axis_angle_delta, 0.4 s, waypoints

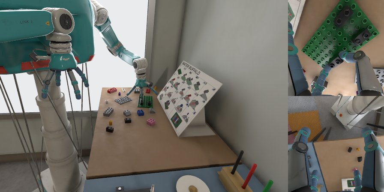R 288 -32 249, 0 0 -100, 0 100 0, 126, tips 0 -73 123, 72 0 123, 0 72 123, -72 0 123. L 196 474 35, 5 11 -99, 63 -78 -6, 25, tips 0 17 122, 96 0 108, 0 -21 122, -95 0 110. Base. Camera 813 -251 478, -58 70 -42, 75 66 6

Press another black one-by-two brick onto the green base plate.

left position: 0.3 -0.2 -0.3; rotation: 0.29 0.82 0.50 1.5; gripper: 1.0; thumb: 0.0 -2.7 -1.8; index: 0.2 0.0 -0.1; middle: 0.0 4.1 -3.4; ring: -0.5 0.0 -0.5
base: 0.0 0.0 0.0
